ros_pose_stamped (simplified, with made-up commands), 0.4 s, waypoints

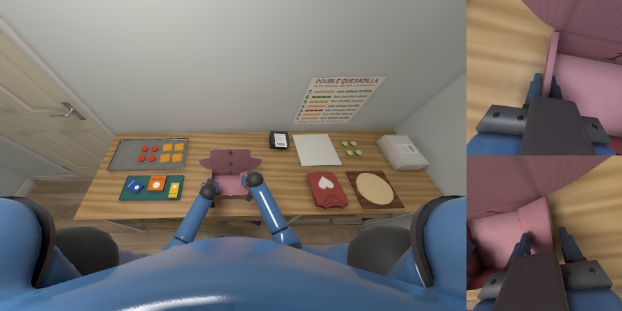R 465 -88 71, 39 3 -92, 1 -100 -3, 56. L 465 130 27, 55 6 -83, 2 -100 -6, 15. Base. Head 0 57. Camera 97 0 910, 54 0 -84, 0 -100 0
right_pose: {position: {x: 0.4650, y: -0.0885, z: 0.0710}, orientation: {x: -0.980, y: 0.000, z: -0.199, w: 0.015}}
right_gripper: {position: 0.0559}
left_pose: {position: {x: 0.4654, y: 0.1301, z: 0.0271}, orientation: {x: -0.957, y: -0.001, z: -0.289, w: 0.031}}
left_gripper: {position: 0.0153}
base: {forward: 0.0000, left: 0.0000, turn_left: 0.000}
head: {pan: -0.002, tilt: 0.996}

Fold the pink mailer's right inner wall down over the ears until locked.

right_pose: {position: {x: 0.4671, y: -0.1009, z: 0.0403}, orientation: {x: -0.957, y: -0.004, z: -0.289, w: 0.000}}
left_pose: {position: {x: 0.4673, y: 0.1319, z: 0.0207}, orientation: {x: -0.953, y: 0.003, z: -0.299, w: 0.040}}
left_gripper: {position: 0.0101}
base: {forward: -0.0001, left: -0.0003, turn_left: 0.000}
head: {pan: -0.012, tilt: 0.996}
